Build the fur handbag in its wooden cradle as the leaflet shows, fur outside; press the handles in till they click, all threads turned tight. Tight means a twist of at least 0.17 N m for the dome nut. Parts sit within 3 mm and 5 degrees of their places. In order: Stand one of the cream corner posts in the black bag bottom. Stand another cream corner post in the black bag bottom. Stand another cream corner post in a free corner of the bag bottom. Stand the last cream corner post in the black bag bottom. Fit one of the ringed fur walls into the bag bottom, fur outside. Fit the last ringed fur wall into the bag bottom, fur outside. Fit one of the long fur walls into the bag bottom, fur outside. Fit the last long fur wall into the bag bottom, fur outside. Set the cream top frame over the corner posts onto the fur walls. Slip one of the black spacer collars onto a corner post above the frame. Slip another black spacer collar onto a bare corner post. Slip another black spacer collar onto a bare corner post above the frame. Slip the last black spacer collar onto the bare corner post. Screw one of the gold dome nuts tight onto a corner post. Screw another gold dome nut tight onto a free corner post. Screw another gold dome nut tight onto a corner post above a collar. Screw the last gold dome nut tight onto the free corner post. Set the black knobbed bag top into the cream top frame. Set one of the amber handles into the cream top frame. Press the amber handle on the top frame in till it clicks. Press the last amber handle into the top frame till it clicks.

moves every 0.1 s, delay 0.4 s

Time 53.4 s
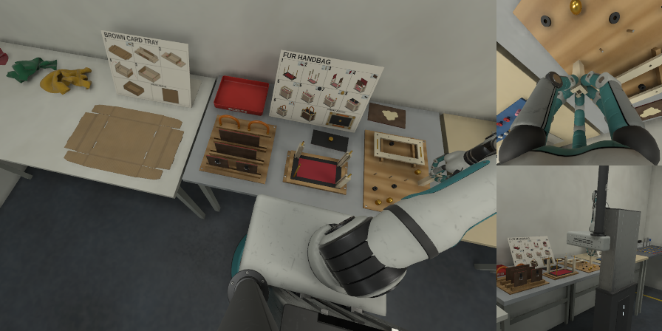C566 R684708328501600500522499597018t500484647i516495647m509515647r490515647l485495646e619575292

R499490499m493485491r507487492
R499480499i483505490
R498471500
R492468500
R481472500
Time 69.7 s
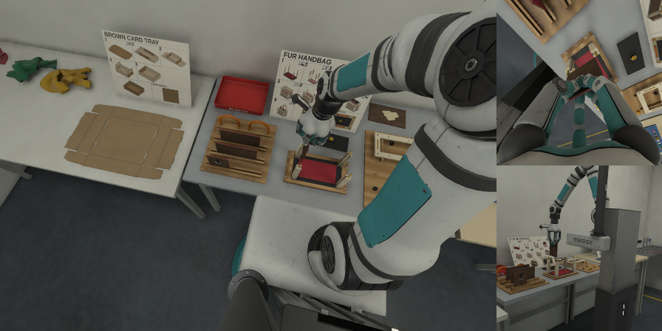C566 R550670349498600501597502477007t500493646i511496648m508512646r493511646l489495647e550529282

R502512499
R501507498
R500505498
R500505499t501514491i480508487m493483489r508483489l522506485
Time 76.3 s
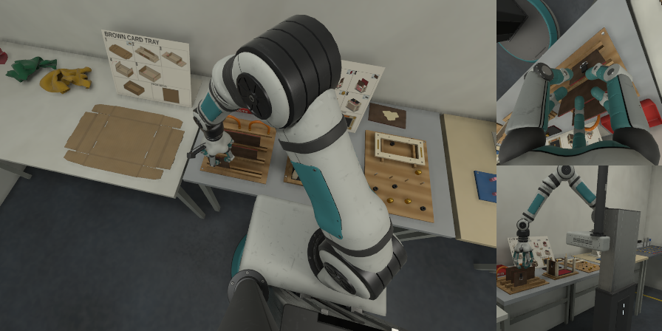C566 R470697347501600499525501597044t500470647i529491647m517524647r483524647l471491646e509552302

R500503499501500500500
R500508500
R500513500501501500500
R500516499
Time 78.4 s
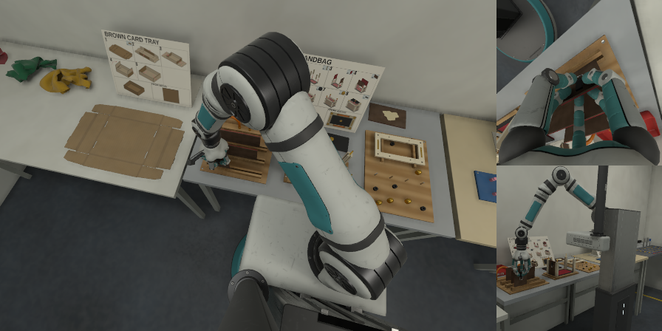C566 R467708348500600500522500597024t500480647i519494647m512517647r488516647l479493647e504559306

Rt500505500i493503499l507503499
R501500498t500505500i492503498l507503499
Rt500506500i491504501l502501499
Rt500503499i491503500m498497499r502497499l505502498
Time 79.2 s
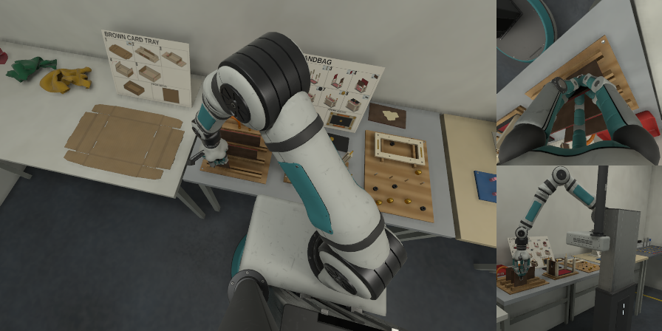C566 R467708348500600500522500597013t500491648i512496650m510514648r490514648l486495649e504559306

Rt500508495i483505489
hold
Rt500509495i482506488m492487492r507488493l516506490
Rl517506490
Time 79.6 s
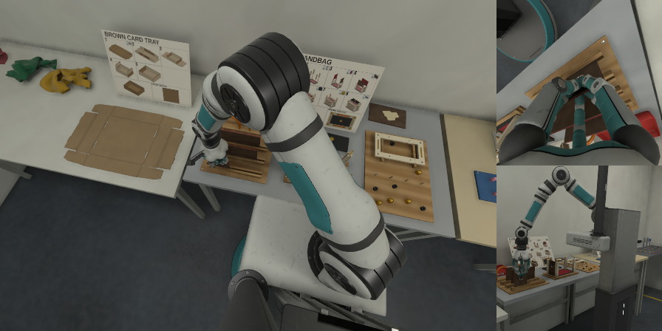C566 R467708348500600500522500597008t500493645i511497649m508512646r492512646l488496647e504559306

Rt500510494i481506488m492486491r508487492
Rl517506489
Rl518507488
Rt500511493m491486490r508487491
R500498499i481506487m491485490r509486491
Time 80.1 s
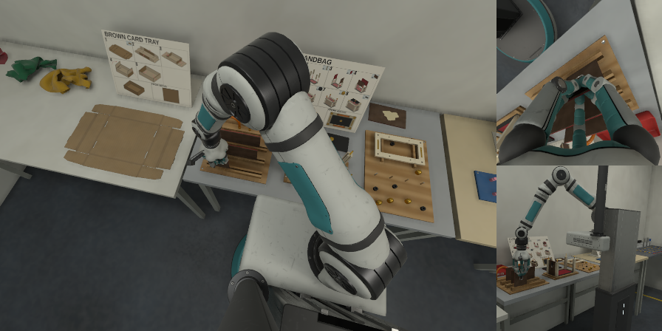C566 R467708348500600500522500597008t500493645i511496649m508512646r492512646l488496647e504559306

Rl519507488
Ri480506487r509486490
Rt500512492m490484489r509485490l520507487
R501498499
R501493499t501513492
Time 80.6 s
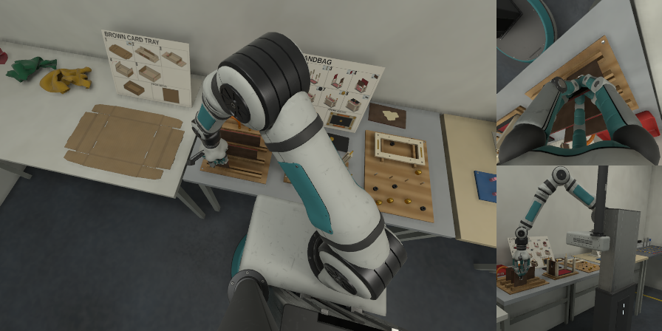C566 R467708348500600500522500597007t500493645i511496649m508512646r493512646l488496647e504559306

R502486499m490483488r510484489l521508486
R502477499
R505470499500498500500
R516471497500494500500
R528474497500491500500
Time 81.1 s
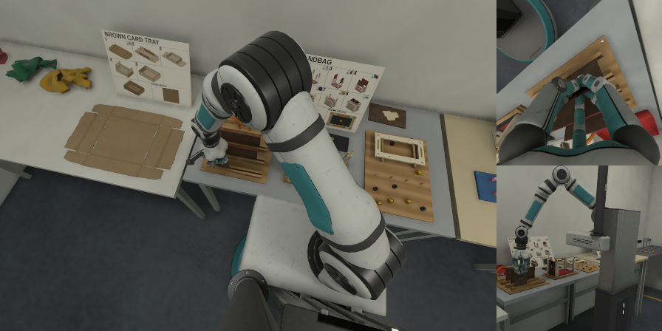C566 R467706348500600500522500597007t500493645i511496648m508512646r493512646l488496647e504558306

R542475496500487500500t501514491r509484489l521507486
R552474496500483500500
R557475496500481499500
R559477495500480499500t501514491i481506488
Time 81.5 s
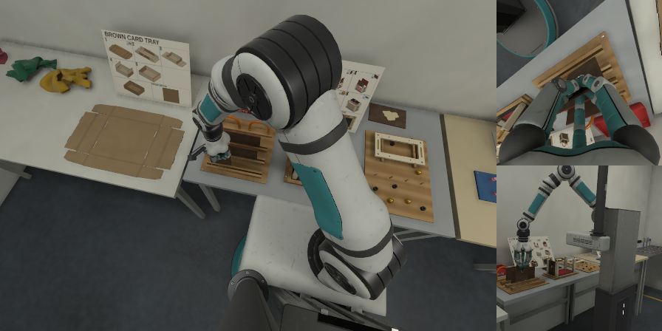C566 R472695347500600501516499599007t500493645i511496649m508511646r493512646l488496647e510550302

R559478495499480499500
R559479495499480499500
R560480496500480499500
R561481495500480499500
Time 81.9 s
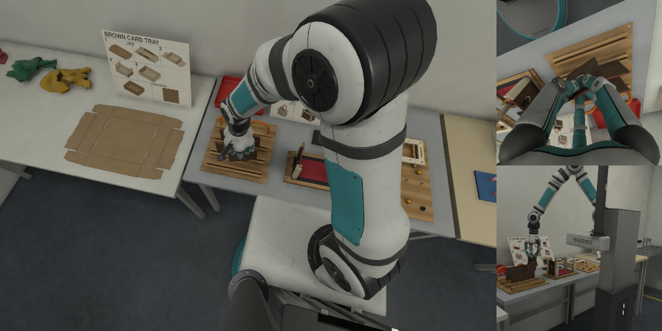C566 R494684346500600501491499600007t500493645i511496649m508511646r493512646l488496647e523539295

R561482495499479498500t501514491i482505489
R561483495500479498500t501514491
R562484495500480499500t501514490
R562485496499480499500t501514490i481506488m490483488
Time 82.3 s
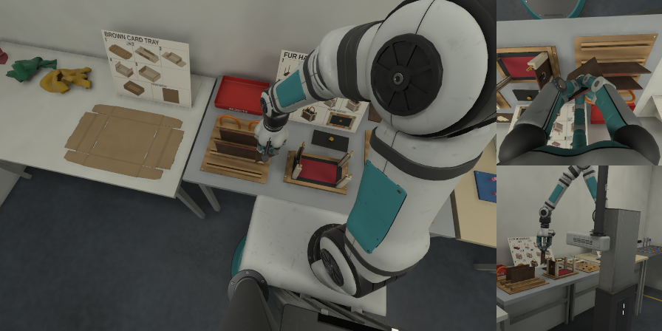C566 R520675344499600500461499592007t500493645i511496649m508511646r493512646l488496647e538532286

R562486496499479498500t501514490
R562487496500479498500t502514490
R563489495500479499500t502514491
R563492496499479499500t502514491
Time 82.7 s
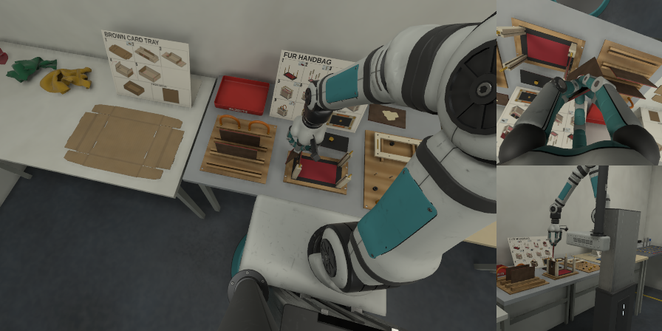C566 R546668341500600500435500576007t500493645i511496649m508511646r493512646l488496647e548528277

R562495496499479498500t502515491
R559500496500480498500t502515490i482505489
R548507496500484499500t502515490
R535513498499489499500t502515490i481506488
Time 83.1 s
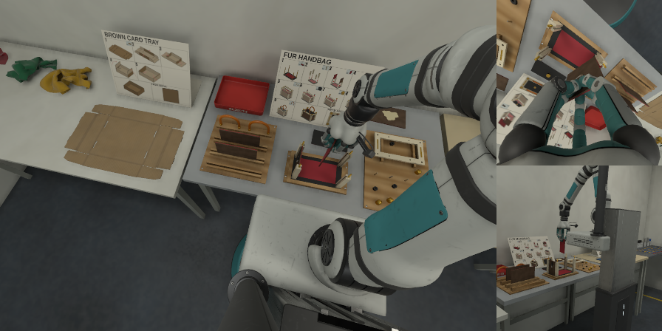C566 R573663339500600500414500551007t500493645i511496649m508511646r493512646l488496647e554527272

R520515499499494498500t502515490r508484489l522507485
R508514499t502515490m491482488
R501508499t502515490
R500502499501500500500t502515490
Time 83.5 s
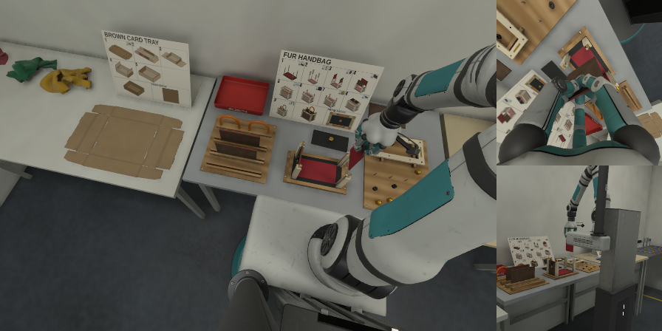C566 R595665337501600499404501527007t500493645i511496649m508511646r493512646l488496647e560528275

Rt502515489i482505489
Rt502515489
R500500499t502515489i482506489
R500504499t502515490
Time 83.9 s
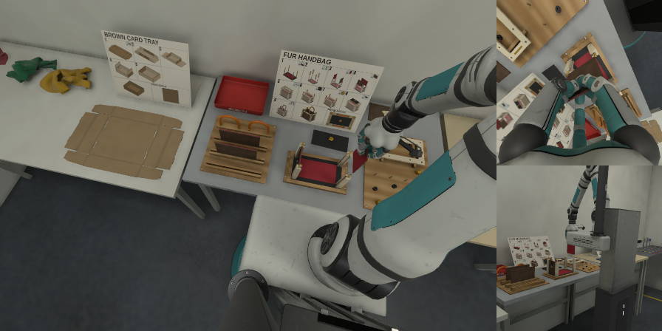C566 R598670337502600499403502524007t500493645i511496649m508511646r493512646l488495647e564530280

R500509499501500500500t502515490
R500513499502501500500t502515490i481506488
R500514499t502515490
R500512499t502515490
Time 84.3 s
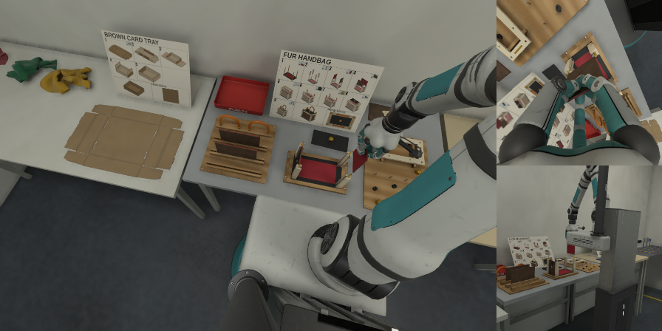C566 R598670337502600500403502524007t500493645i511496649m508511646r493511646l489495647e564530280

R501508499t502515489
R501505499t502515489
R500505499t502515490
R500505499t502515490
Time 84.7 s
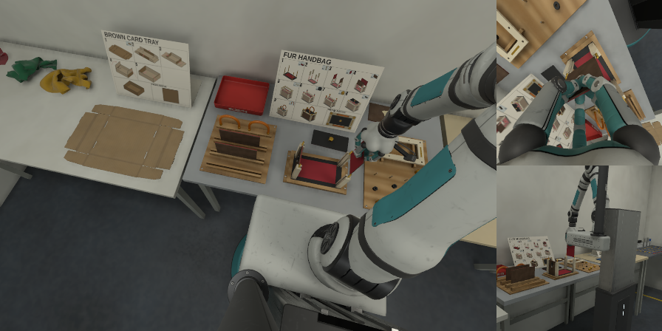C566 R598676337502600501403501525007t500493645i511496649m508511646r493511646l489495647e566531283

R500504499t502515490
Rt502515490i482506489
Rt502515490
Rt502515490
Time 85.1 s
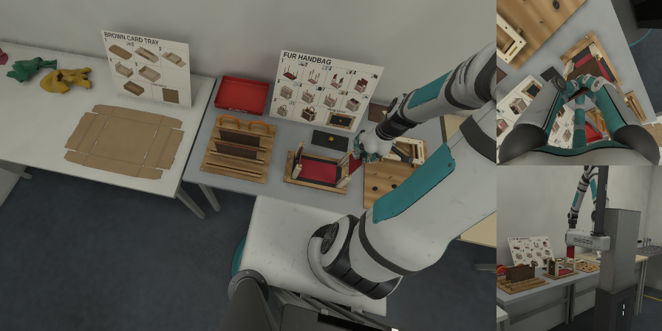C566 R598679337502600501403502525007t500493645i511496649m508511646r493511646l489495647e568533286

Rt502515490
R500500498t502515490i481506488
R500503498t502515490
R501507498501500501500t502515490r507484490
R501514499t502515490
R500520499t503515490
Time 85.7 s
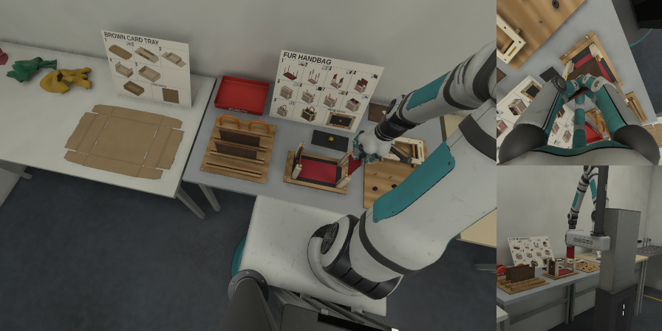C566 R598680337502600501403502525007t500493645i511496649m508511646r493511646l489495647e568533287

R500524499t503515490
R500525499t503515490
R500525498t503515490
R500525498t503515490
